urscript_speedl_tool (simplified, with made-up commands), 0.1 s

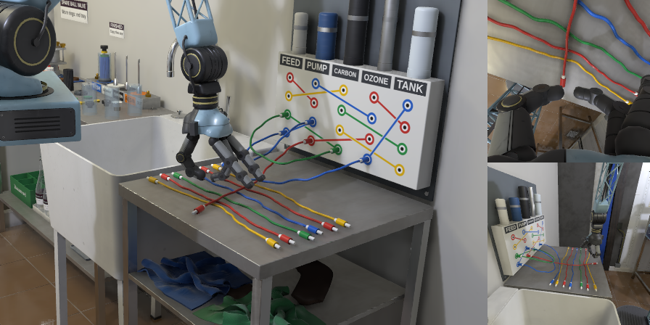R -64 504 1450, 6 100 -5, 89 -8 -44, 15, tips 0 -20 158, 30 125 157, 0 18 160, -30 125 157. Base. Camera 1436, 1 30 95, 100 -5 0

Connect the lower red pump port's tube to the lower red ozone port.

speedl(in_tool([-0.004, -0.003, 0.001, 0.01, 0.02, 0.12]), a=5)
rq_move(230)
set_thumb([0.000, 0.000, 0.000])
set_index([0.000, 0.000, 0.000])
set_middle([0.000, 0.000, 0.000])
set_ring([0.000, 0.000, 0.000])
set_base([0.000, 0.000, 0.00])
